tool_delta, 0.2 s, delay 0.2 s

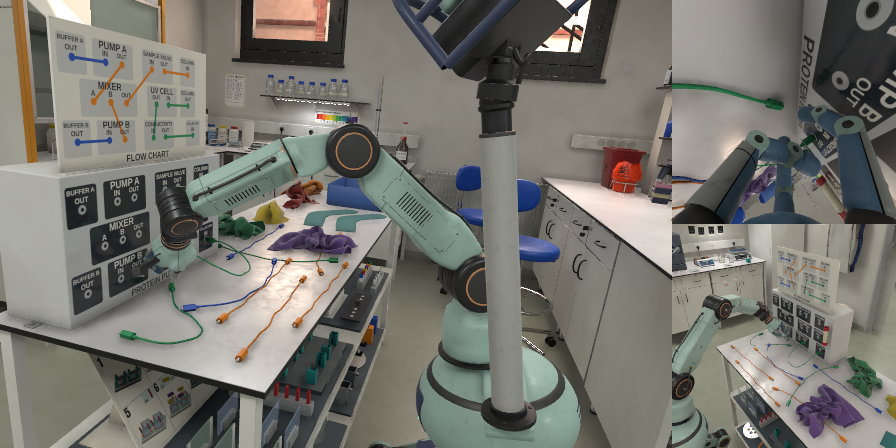R -355 402 966, -29 75 60, -40 -66 63, 39, tips 0 29 103, 23 13 147, -23 13 146. Base. Camera 455, 2 25 97, 100 -8 0

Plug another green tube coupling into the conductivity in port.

R499494513498500508499t500499500i500500500m499499499
